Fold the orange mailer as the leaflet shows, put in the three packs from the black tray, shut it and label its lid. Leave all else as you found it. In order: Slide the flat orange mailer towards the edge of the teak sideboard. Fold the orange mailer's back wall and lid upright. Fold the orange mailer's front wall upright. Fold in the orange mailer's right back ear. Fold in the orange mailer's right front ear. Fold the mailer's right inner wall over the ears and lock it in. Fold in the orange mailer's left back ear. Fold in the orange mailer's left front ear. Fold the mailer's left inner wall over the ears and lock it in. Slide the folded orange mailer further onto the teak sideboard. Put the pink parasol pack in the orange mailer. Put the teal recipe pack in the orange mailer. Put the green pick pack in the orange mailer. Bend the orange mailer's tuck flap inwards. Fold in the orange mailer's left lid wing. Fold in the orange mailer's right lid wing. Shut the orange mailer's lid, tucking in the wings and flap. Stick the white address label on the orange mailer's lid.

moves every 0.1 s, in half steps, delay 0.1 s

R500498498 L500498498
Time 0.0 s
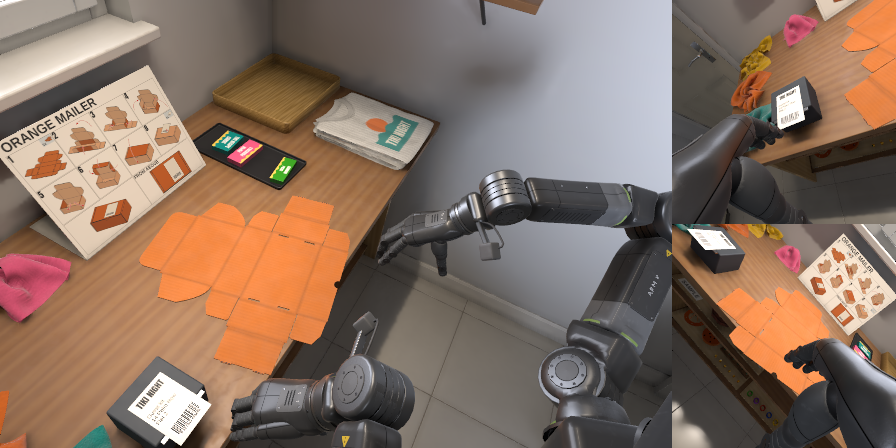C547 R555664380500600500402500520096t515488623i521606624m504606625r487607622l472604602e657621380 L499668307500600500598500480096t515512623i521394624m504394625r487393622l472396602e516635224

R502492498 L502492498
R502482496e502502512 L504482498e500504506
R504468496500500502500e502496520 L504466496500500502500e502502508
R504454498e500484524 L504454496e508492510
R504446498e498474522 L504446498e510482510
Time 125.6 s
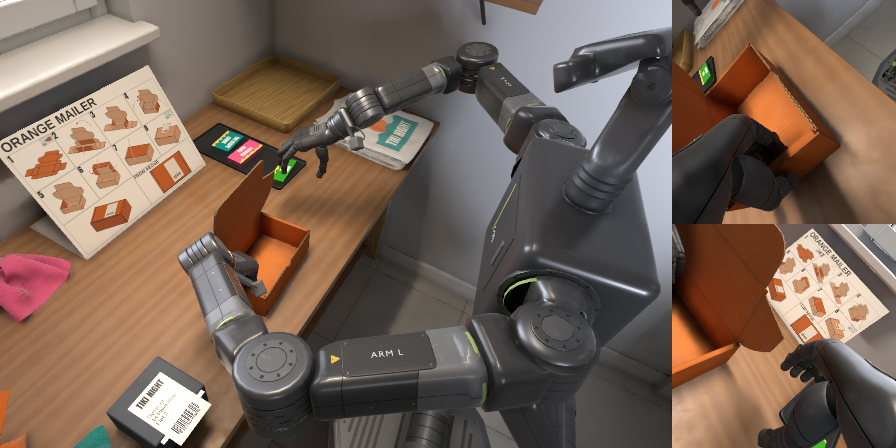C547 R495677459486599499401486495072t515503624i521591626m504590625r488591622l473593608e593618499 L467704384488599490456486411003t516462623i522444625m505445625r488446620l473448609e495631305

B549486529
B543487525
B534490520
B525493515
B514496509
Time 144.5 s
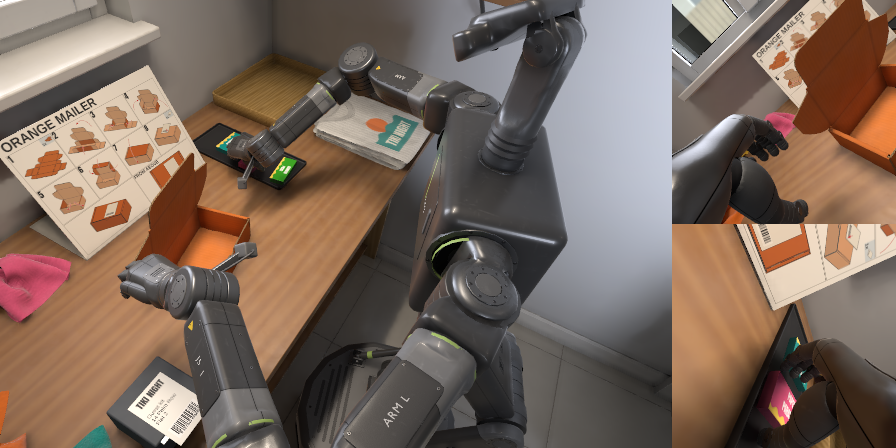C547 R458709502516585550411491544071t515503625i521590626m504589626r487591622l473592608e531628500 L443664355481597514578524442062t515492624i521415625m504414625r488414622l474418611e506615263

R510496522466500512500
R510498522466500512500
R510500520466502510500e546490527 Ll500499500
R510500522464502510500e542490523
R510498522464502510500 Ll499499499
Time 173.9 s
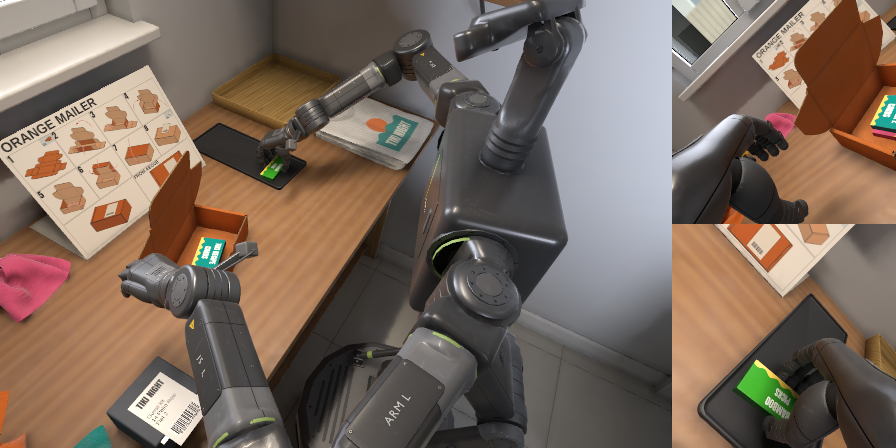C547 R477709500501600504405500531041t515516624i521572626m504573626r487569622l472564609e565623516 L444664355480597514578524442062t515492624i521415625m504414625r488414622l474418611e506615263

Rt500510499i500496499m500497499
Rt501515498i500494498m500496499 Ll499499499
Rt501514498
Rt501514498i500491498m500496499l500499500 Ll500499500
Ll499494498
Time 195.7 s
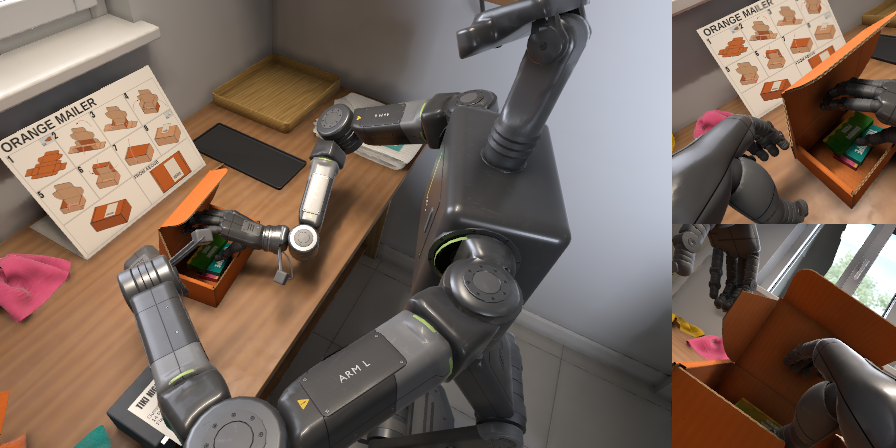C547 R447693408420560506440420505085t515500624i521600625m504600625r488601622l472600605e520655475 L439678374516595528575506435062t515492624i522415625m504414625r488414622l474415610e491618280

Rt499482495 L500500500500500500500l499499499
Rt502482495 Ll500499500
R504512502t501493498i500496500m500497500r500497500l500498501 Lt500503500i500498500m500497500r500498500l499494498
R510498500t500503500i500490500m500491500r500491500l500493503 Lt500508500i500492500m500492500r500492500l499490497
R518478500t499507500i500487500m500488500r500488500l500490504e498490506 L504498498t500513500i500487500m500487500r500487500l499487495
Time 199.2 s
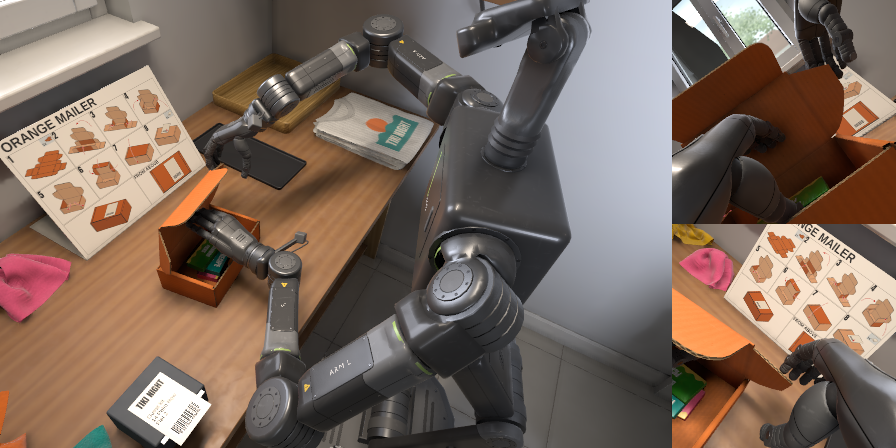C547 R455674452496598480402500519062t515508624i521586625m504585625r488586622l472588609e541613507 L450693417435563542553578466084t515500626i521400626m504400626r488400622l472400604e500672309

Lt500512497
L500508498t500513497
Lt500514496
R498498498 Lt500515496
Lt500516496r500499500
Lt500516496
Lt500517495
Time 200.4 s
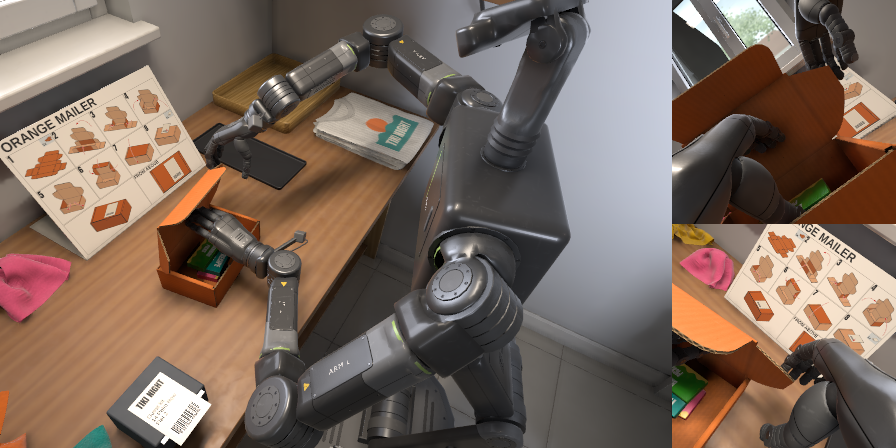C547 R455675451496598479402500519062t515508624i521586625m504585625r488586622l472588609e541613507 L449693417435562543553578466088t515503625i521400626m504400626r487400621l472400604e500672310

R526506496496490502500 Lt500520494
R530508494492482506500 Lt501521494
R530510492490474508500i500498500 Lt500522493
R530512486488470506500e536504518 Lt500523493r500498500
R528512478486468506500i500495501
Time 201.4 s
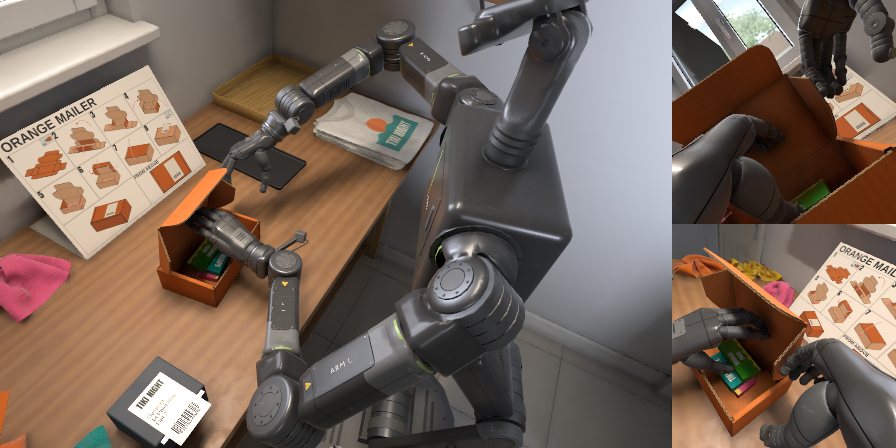C547 R466679442499592460403490480061t515508624i520582626m504585625r488586622l472588609e550616512 L450692417434562543552578467089t515504625i521400626m504400626r487400622l472400604e500672310

R486500474490482502500i501501500 Lt501526491
R496498494498498500500i501502500e494490498
R508496516508514498500i501503500 Lt502526490
R510492532514524496500i500504500
R504490536516526496500i500504500 Lt502526490
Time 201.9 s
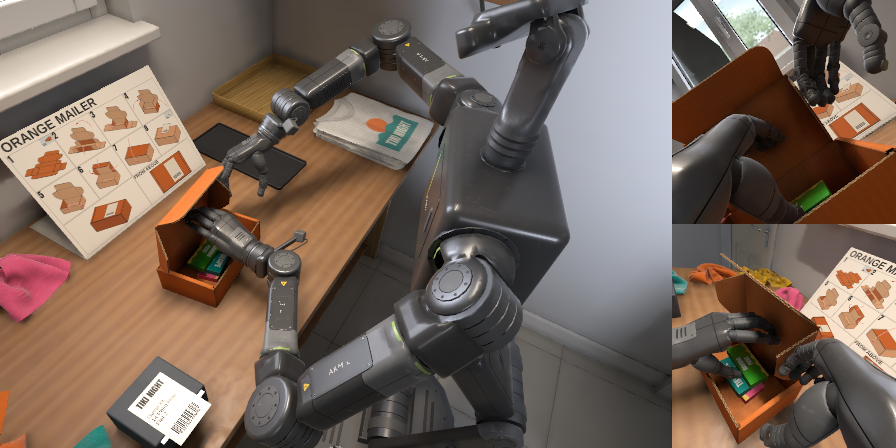C547 R465679440500591459403490478061t515508624i521582625m504585625r488586622l472588609e548616511 L449692417434562543553578467090t515505625i521400626m504400626r488398621l472400604e500672310

R496490538516526496500i500504500 Lr499499500
R490490536514524496500
R492490524510518498500 Lr499500500
R496496508i499500500
Ri500499500 Lr499500501
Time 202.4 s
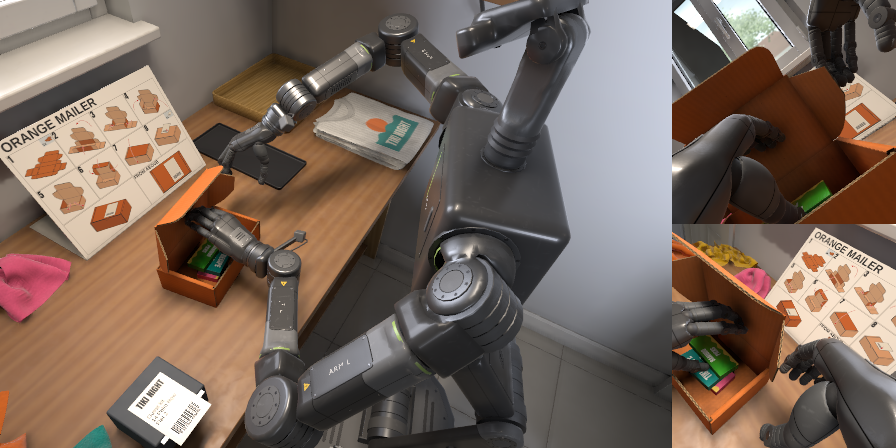C547 R464677449495595469400494496063t515508624i521586625m504585625r488586622l472588609e551613512 L449692417434562543552578467090t515505625i521400626m504400626r488398621l472400604e500672310

Ri500499500 Lr499500501
R500498498 Lr500501500
Lt501525490r500501500
R500494510 L506512494t500502499i500505500m500505500r500504500l500504502e500496496
R500488530 L512496490t500492500i500511500m500511500r500509500l500509504e498492492
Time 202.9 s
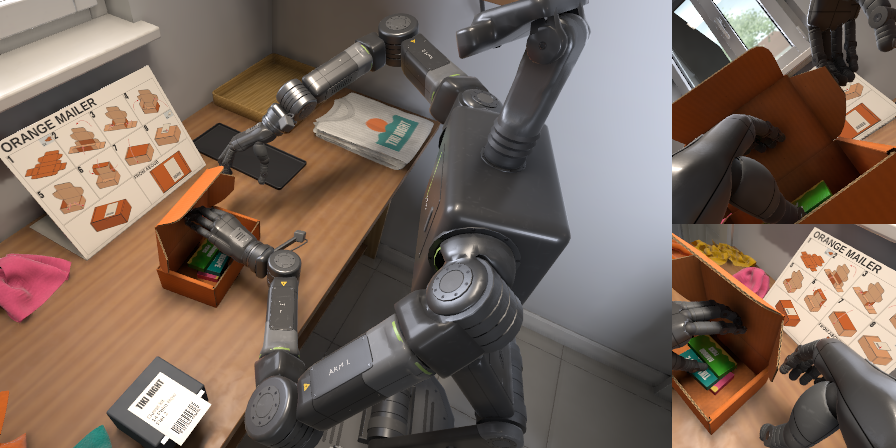C547 R464677449495595469400494496062t515508624i521586625m504585625r488586622l472588609e551613512 L449692417434562543552578467090t515505625i521400626m504400626r487399622l472400604e500672310

R498486536504502508500 L520476484t500492499i500511500m500511500r500511500l500510504e498490482
R494486522508504522500 L530452474i500508500m500505500r500511500e498488470
R488486502512506532500 L535446454500500500500t500494499i500503500m500505500r500505500l500504501e499480452
R482486490512506536500 L539452428498500496500t500497500i500502500r500503500
R478488486512508536500 L535458406494500492500t500497500m500501500
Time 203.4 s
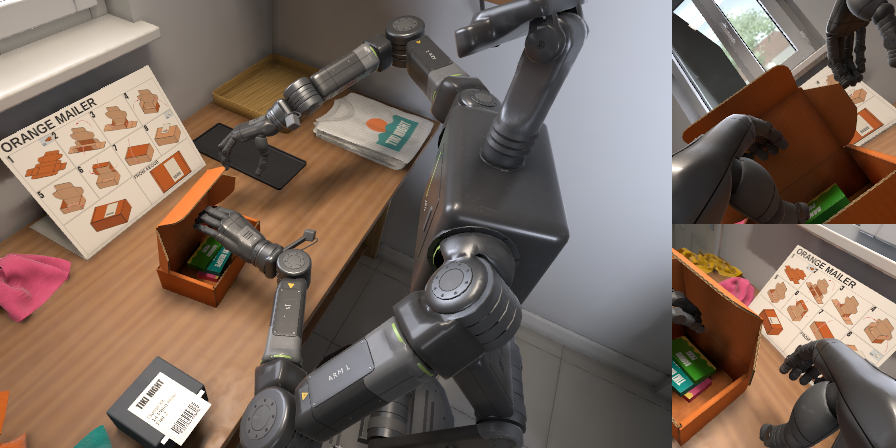C547 R462674455480595475402479498062t515508624i521586625m504585625r488586622l472588609e556614514 L456684411435563542553577466066t515494625i521414626m504413626r487413622l473411609e499669304

R478488486512508536500 L529464396492500488500t500484499i500509499m500504499
R478488488512506538500 L503468400494502490500t500497500i500501500m500501500e517436402
R476488490512506538500 L463472404498506496500t500503500i500498500e519424404
R476490490514508538500 L429474413500510500500e521422414
R476490488514508538500 L413478417500512502500m500499500e525432428
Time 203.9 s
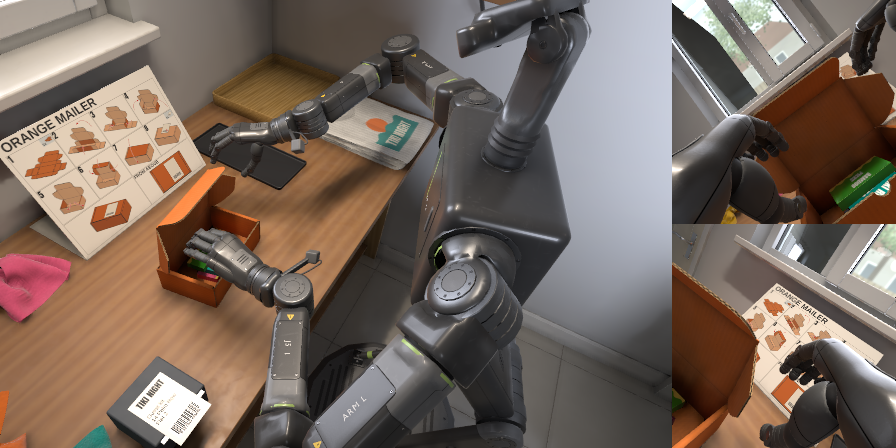C547 R455671453450586487414450501062t515508624i521586625m504585625r488586622l472588609e555625514 L455677386440569541557572461059t515490625i521416626m504415626r487414622l472412609e503656280

R476490488512506536500 L409478427502512500500e519446450
R474488490512506536500e482540484 L407478441502510500500e510460470
R480490494510506530500e484530486 L418478473e490478498
L432480511500502502500e470492524
L446484541
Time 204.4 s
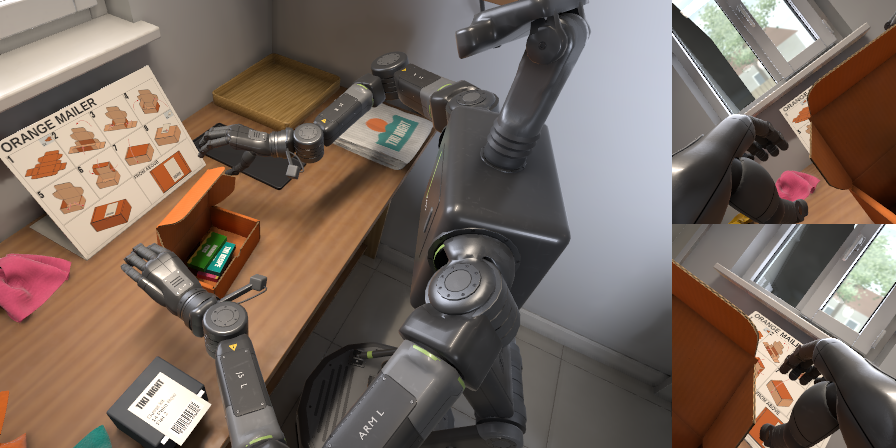C547 R448669451428570498430428499062t515508624i521586625m504585625r488586622l472588609e551635510 L435672373443569546554573457062t515491625i521415626m504414625r487414622l472412609e506643269

L453484553
L465488542500500500500
R502498498 L484492522
hold
hold
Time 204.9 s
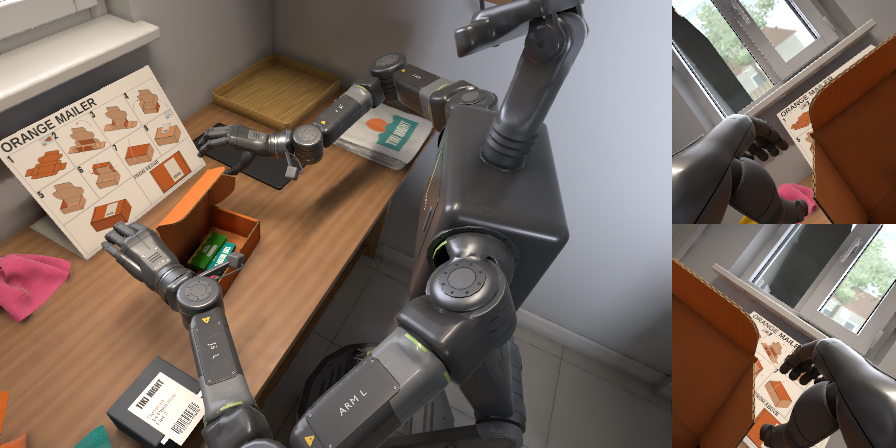C547 R448669451427569498431427499062t515508624i521586625m504585625r488586622l472588609e551636510 L424669382444568546553573457062t515491625i521415626m504414625r487414622l472412609e498643279

hold
hold
hold
R502498502
hold
hold
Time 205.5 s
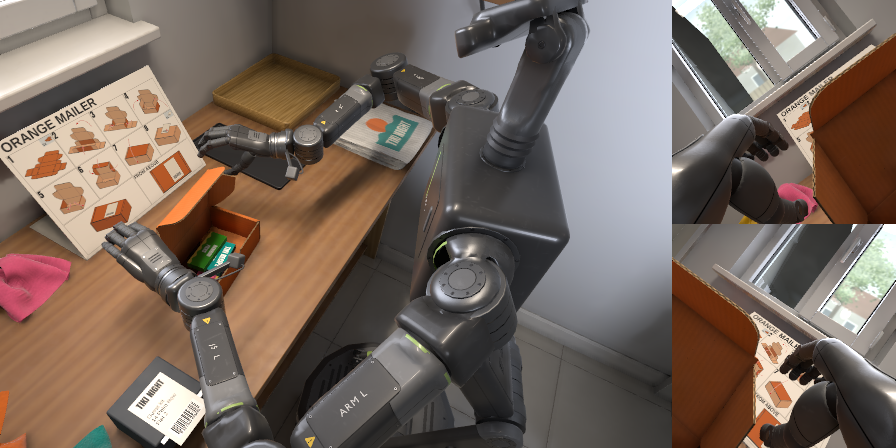C547 R448669451427569498431427499062t515508624i521586625m504585625r488586622l472588609e551636510 L424669382443568546553573457062t515491625i521415626m504414625r487414622l472412609e498643279

hold
R500498488500496502500 L504496510500504500500
R498496476500492502500 L508494522500508500500
R500496464500488500500 L518496530500512500500
R506496462500488500500 L526498528500512500500
R512496462500488500500 L534498524500514500500
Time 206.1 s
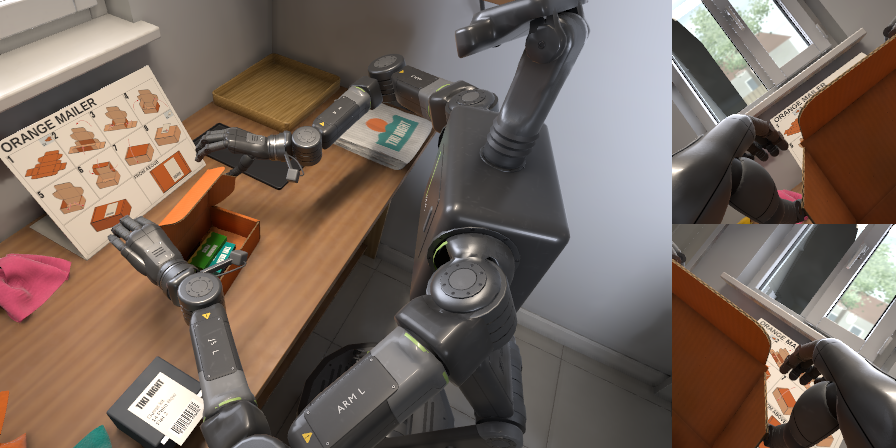C547 R447669446427568494432427495062t515508624i521586625m504585625r488586622l472588609e550637509 L426669386446568549551573454062t515491625i521415626m504414625r487414622l472412609e497644280

R516496466500486500500 L534496518500514500500
R512496470500486500500 L530496516500514500500
R510496474502486504500 L526494518502514504500
R514492472508488520500e502516496 L530490516506512520500e522544502
R520488472512492534500e508530494 L534488512512510534500e546584503
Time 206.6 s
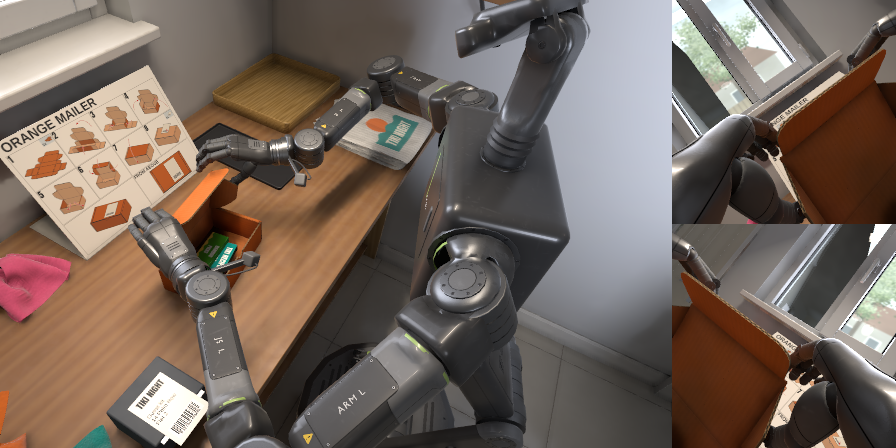C547 R450668438427567487435426486063t514507624i521586625m504585625r488586622l472588609e549637509 L434668391451567556543574449063t514493624i521415626m504414625r487414622l472412609e497644280

R518490480508496528500t502501500 L526490502510504528500e542574503
R510494490t502502500 Lt502498500
R502496498 Lt503498500
Rt503503500 L500498502t503497500
hold
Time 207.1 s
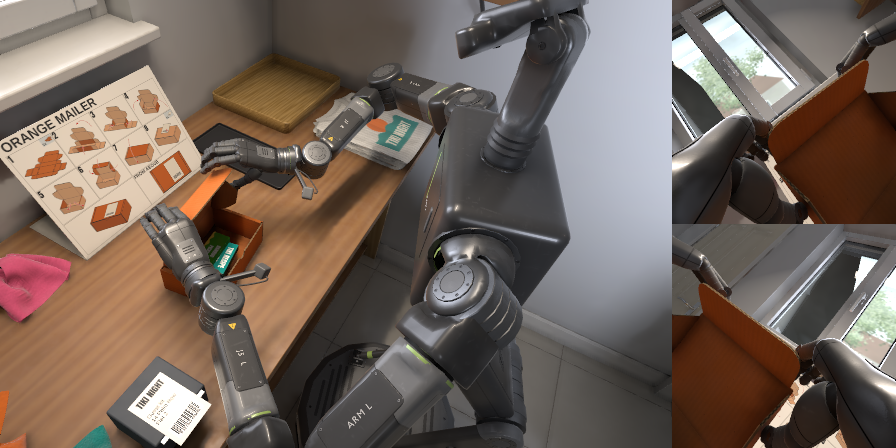C547 R452666435418556488447417480064t514507624i521586625m504585625r488586622l472588609e550642508 L437666392443556560529582452064t514494624i521415626m504414625r487414622l472412609e504656280

R506502498500498500500 L506502500
R512506494 L514508494500500502500t503497500
R514512494500498502500t503502501 L518512494t503497500
R512512494 L514512496
R512510496500500502500 L512510496502498502500t503497500
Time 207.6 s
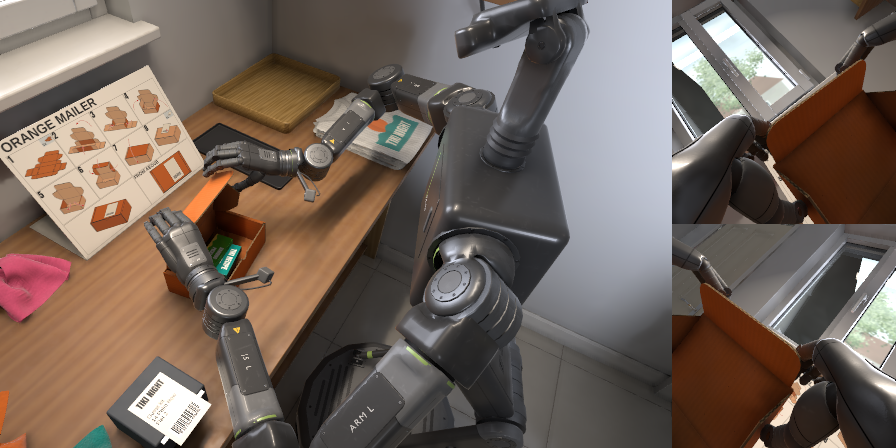C547 R454668434418555487448417479062t515508624i521586625m504585625r488586622l472588609e551643508 L439668391443555560529583452062t514492624i521415626m504414625r487414622l472412609e506658279

R516510494502500504500t503501500 L516510494502498504500
R522514492502500506500 L522512494502500504500
R528516490502500506500 L530516492502500506500t503500501
R532520488502500506500t502499500 L534520490504500506500
R534522488502500506500 L534522490502500506500t503501501e548538497
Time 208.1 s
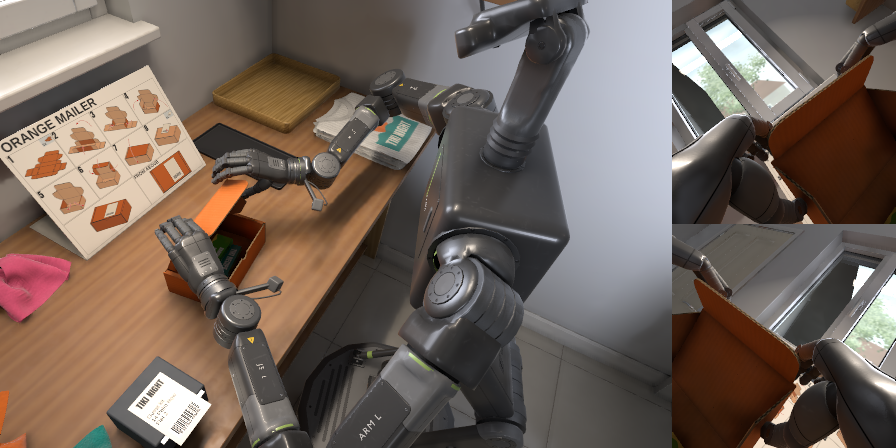C547 R458671433416553488451416478060t515510625i521586625m504585625r488586622l472588609e553646507 L443671390441553561526584453060t515490624i521415626m504414625r487414622l472412609e512664279

R532522488500500506500t502498500 L532522492502500504500t503501500e540528498
R532522488 L532522492t502501500e538522496
R532524488 L532524490e538522494
R530526490 L532524490t502501500e536518494
R530526490498500492500 L532524490498500494500e522502486
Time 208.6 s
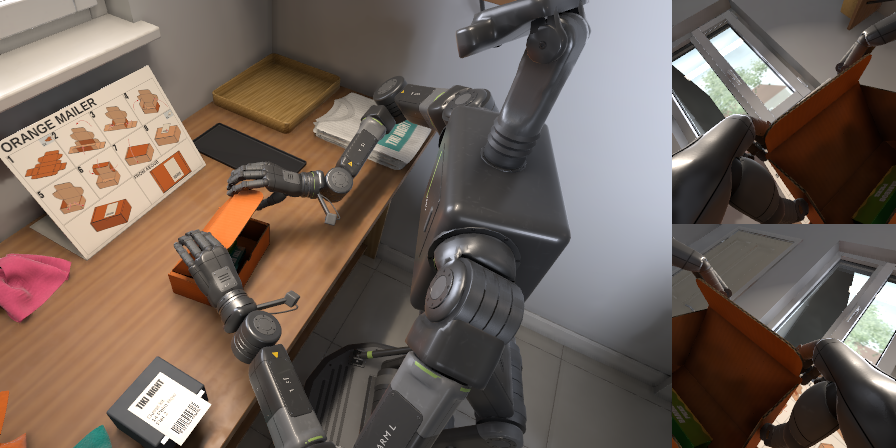C547 R466677430414549488454414478062t515509624i521586625m504585625r488586622l472588609e557650507 L451677388439550561524585454062t516491625i521414626m504414625r487414622l472412609e522671278

R530524490494500480500t502499500 L530522492496500484500t501501500e492470474
R530524490492500472500 L528524492492500472500e468444468
R528526490490500466500 L528526490488500466500
R522520494492500472500i500498500 L522522490490500472500t500500499r500505500l500505500
R512510496t501500500 L512512494494500484500t499499500i500501500
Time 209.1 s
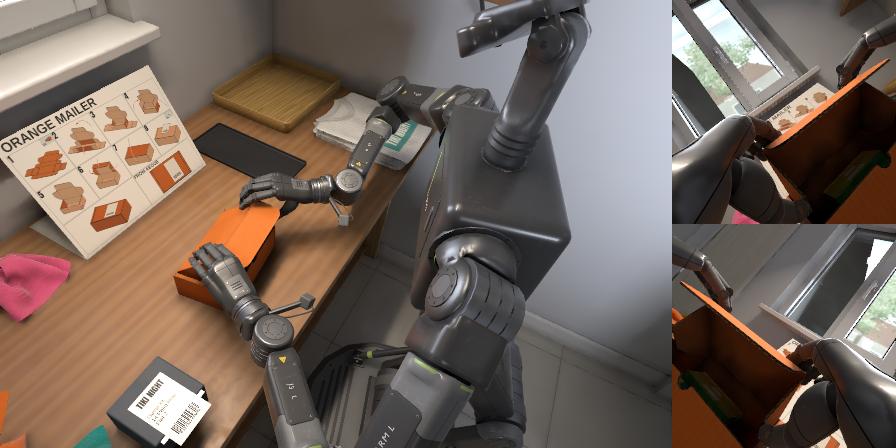C547 R474685427425565484438424483064t516507624i521587625m504585625r488586622l472588609e559650507 L460684385450564558539577449064t516492625i521413625m504414625r487414622l473412609e520663272

R504502498498500496500i500497500 Lr500504500
Ri500496500 L500500500
Lt501500500
R500500500500500498500t501499500i500495500e494494502 L500500500500500498500
R506504498496500488500e492488504 L506502498496500488500
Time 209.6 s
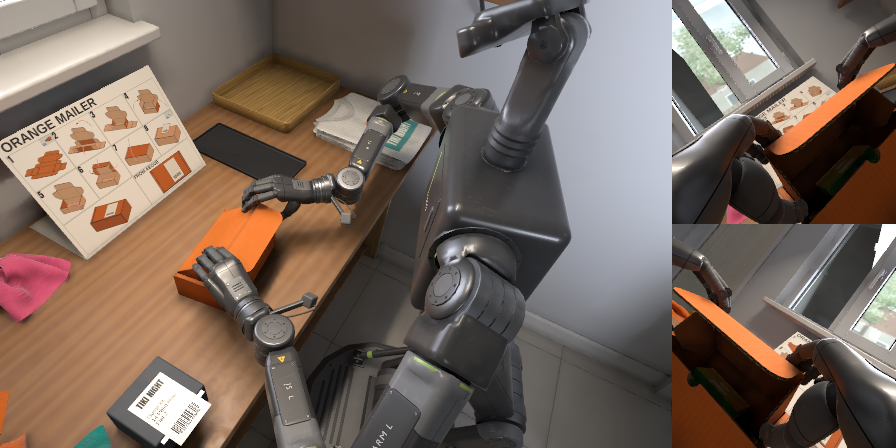C547 R475685427428567483435426484063t516508624i521587625m504585625r488586622l472588609e559650508 L461685384453567557542574448064t515492625i521411625m504414625r487419622l473417609e518660270

R512506496492500476500t500499500i500495500 L512506496492500476500
R516508494490500468500i500495500 L516508494488500470500
R516508496490500468500 L514508494488500470500
R512506498494500480500t500495500 L510506496492500480500t500503500
L504502498498500490500i500502500r500495500l500495500
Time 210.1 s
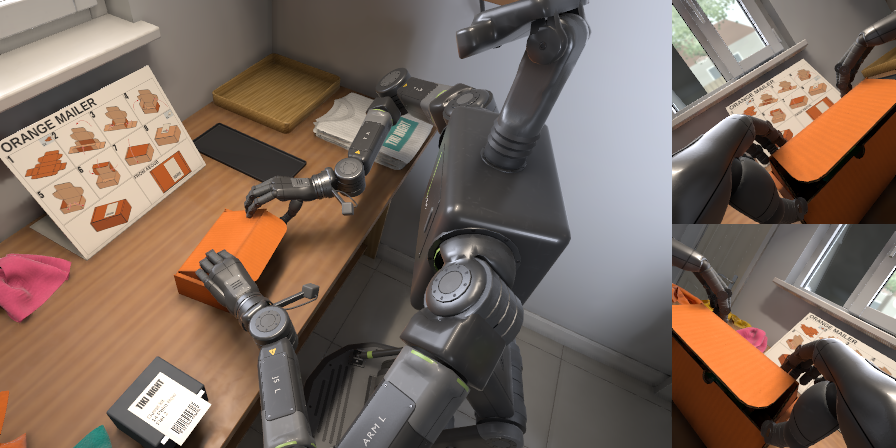C547 R479687426443579478421440489060t515510624i521585625m504585625r488586622l472588609e558646509 L464688383467579551556560443062t515491624i521413625m504414625r487419622l473417609e512651269

R500500500500500498500
Li500503500
Rt500495500
Ri500498501 Li500504500
R500498500t500495500i499499501
Rt500495500
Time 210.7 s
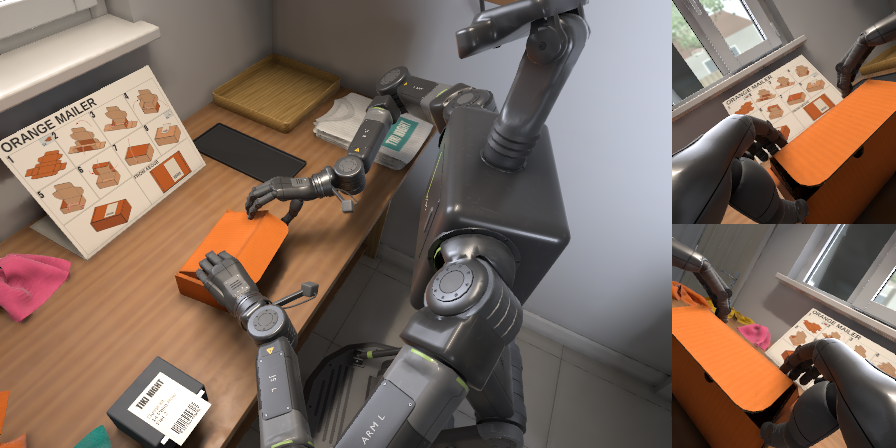C547 R479687425445580478420441489060t515510624i521584625m504585625r488586622l472588609e557645509 L465688383469580551557559443063t515492624i521413625m504414625r487414622l473412609e511649269

Rt500495500
Ri500500499
Rt500501500 Li500504500
Rt500503500
R500502502
Ri501500500 L502500498
